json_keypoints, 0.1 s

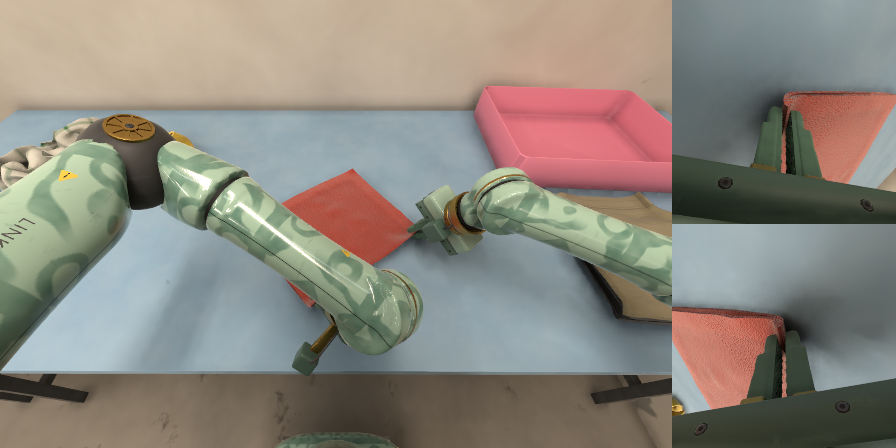R 517 -166 24, 40 32 -86, -66 -55 -51, 6. L 371 29 26, 41 35 -84, 65 53 54, 6. Base. Head 0 52. Camera 176 0 484, 62 0 -79, 0 -100 0
{"right": {"points": [469.5, -204.2, 126.8, 525.6, -158.5, 30.2, 508.6, -172.8, 17.1]}, "left": {"points": [322.2, -13.3, 126.7, 379.8, 35.9, 32.7, 362.9, 22.0, 18.6]}, "base": [0.0, 0.0, 0.000], "head": [-0.002, 0.906]}

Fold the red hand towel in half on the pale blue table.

{"right": {"points": [473.4, -199.7, 134.1, 527.7, -156.5, 34.9, 505.3, -175.2, 19.9]}, "left": {"points": [325.8, -9.6, 135.0, 381.1, 36.4, 37.5, 358.5, 18.2, 21.7]}, "base": [0.0, 0.2, 0.000], "head": [-0.004, 0.905]}
